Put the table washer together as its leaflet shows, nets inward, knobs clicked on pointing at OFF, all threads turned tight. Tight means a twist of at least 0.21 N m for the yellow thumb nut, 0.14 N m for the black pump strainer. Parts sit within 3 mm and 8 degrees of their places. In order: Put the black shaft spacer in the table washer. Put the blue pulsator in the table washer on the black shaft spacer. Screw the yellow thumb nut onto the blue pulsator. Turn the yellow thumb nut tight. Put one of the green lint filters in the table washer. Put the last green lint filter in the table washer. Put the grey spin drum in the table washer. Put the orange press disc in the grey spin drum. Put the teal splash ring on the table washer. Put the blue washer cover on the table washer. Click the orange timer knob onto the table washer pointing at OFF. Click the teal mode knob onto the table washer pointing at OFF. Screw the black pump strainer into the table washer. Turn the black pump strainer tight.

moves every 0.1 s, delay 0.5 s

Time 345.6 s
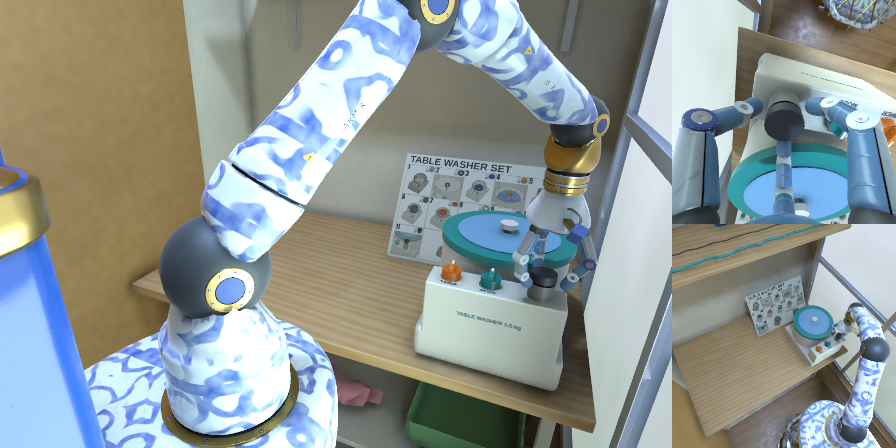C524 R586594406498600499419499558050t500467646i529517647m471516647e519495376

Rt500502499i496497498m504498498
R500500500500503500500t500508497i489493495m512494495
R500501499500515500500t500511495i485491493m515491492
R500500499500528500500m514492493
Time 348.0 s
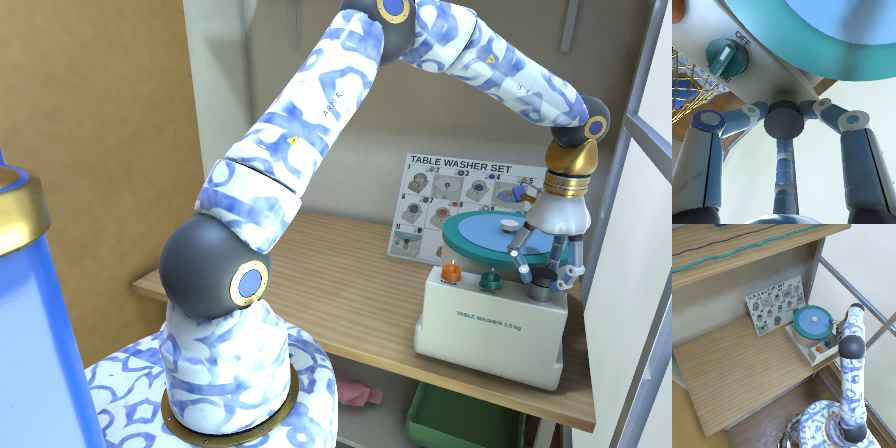C524 R586594405499600500595501469033t500474646i522512646m480512646e512499394

R500500501500548500500
R500500501500537500500
R500500500500521500500
R500500500500508500500t500512495i483492492m515490492
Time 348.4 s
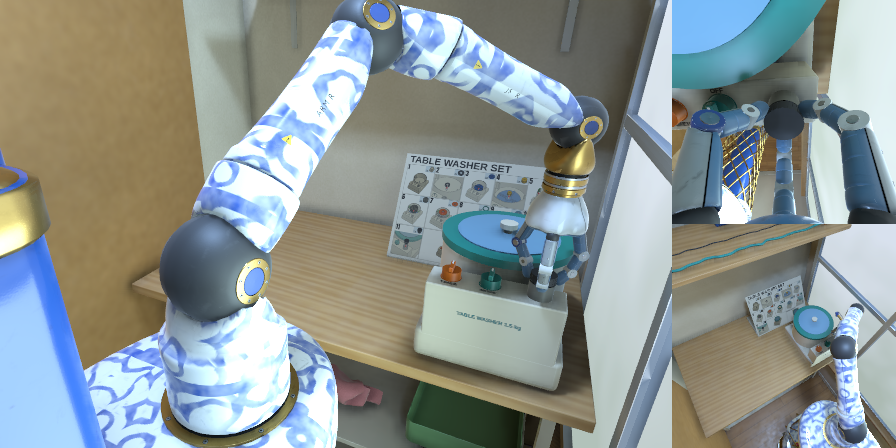C524 R585594405499600500541500409033t500474646i523512646m480512646e509502400

Rt500510497i486493494m512491494
hold
Rt500508498i489495496m509493496
Rt500503499i496498499m504498499
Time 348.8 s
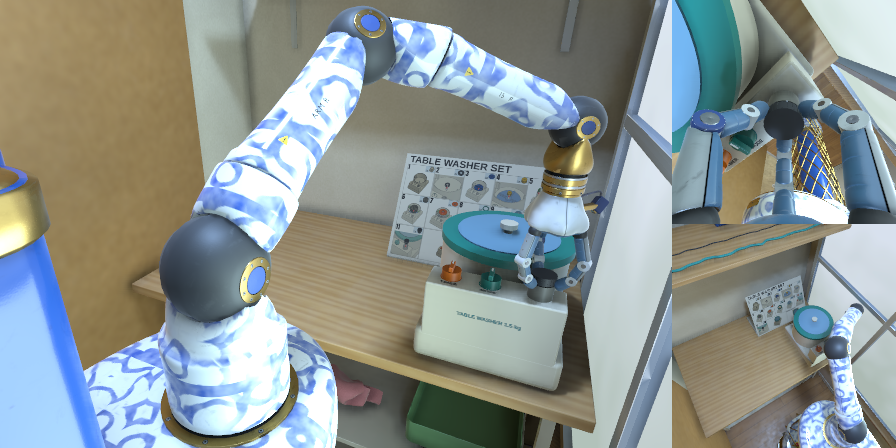C524 R585594406499600500480500402033t500474646i522512646m480512646e508506405

Rt500500499i501500500m500501500
Rt500499500i501501500m499501500
R500500500500497500500t500498500i502501500
R500500500500486500500t500498500m498501500
R500500499500472500500t500494500i505503500m494504500
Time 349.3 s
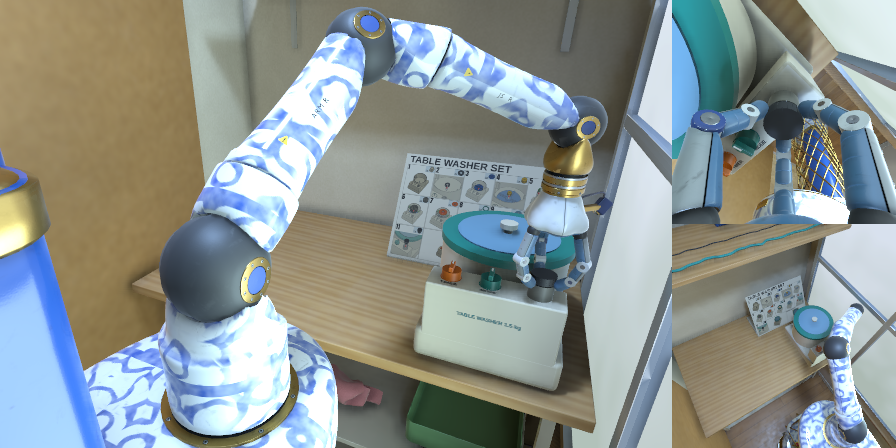C524 R585594406499600500477499403035t500473646i523513647m479512647e508506405

R500500499500458500500t500496500m493504500
R500499499500449500500
R501499500500444500500e504492489
R501500500500443500500
R500500499500443500500
